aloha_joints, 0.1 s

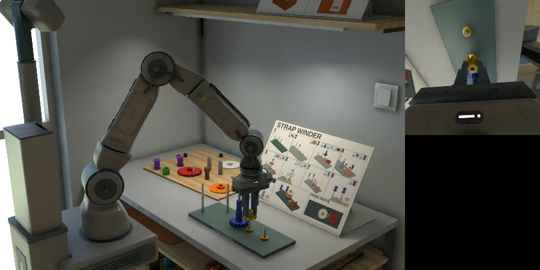R joints 19 24 -21 114 12 46 48, 424 -261 85, 0 1 -100, -100 9 0, 21. Torso joints 485. Base. Camera -577 -1307 793, 59 75 -30, 79 -62 -1
[0.323, 0.411, -0.370, 1.981, 0.217, 0.795, 0.846, 0.19, 0.485, 0.000, 0.000, 0.000]

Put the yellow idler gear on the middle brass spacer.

[0.324, 0.412, -0.369, 1.983, 0.218, 0.792, 0.845, 0.15, 0.485, 0.000, 0.000, 0.000]
